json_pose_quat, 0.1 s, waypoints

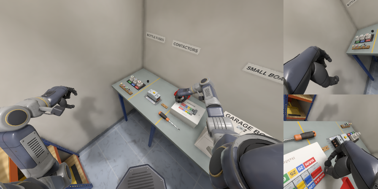R 554 -388 100, 2 3 -100, 40 92 4, 10, tips 15 27 125, 16 61 126, 6 43 74, -10 40 66, -21 39 59. L 467 283 346, 38 -6 -92, -91 14 -39, 32, tips 15 -15 125, 15 -78 126, 7 -44 74, -10 -40 66, -22 -39 59. Base. Camera 112 -12 725, 66 -10 -74, -15 -99 0
{"right": {"position": [0.554, -0.388, 0.100], "rotation": [0.008, 0.202, 0.979, 0.017], "gripper": 0.010, "thumb": [0.015, 0.027, 0.125], "index": [0.016, 0.061, 0.126], "middle": [0.006, 0.043, 0.074], "ring": [-0.010, 0.040, 0.066], "little": [-0.021, 0.039, 0.059]}, "left": {"position": [0.467, 0.283, 0.346], "rotation": [0.129, -0.640, 0.743, -0.149], "gripper": 0.032, "thumb": [0.015, -0.015, 0.125], "index": [0.015, -0.078, 0.126], "middle": [0.007, -0.044, 0.074], "ring": [-0.010, -0.040, 0.066], "little": [-0.022, -0.039, 0.059]}, "base": [0.000, 0.000, 0.000]}

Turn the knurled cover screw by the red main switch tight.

{"right": {"position": [0.553, -0.389, 0.099], "rotation": [0.008, 0.264, 0.964, 0.016], "gripper": 0.000, "thumb": [0.017, 0.046, 0.119], "index": [0.019, 0.044, 0.120], "middle": [0.006, 0.043, 0.071], "ring": [-0.010, 0.040, 0.064], "little": [-0.021, 0.039, 0.057]}, "left": {"position": [0.467, 0.284, 0.346], "rotation": [0.128, -0.636, 0.747, -0.147], "gripper": 0.031, "thumb": [0.015, -0.015, 0.124], "little": [-0.021, -0.039, 0.059]}}
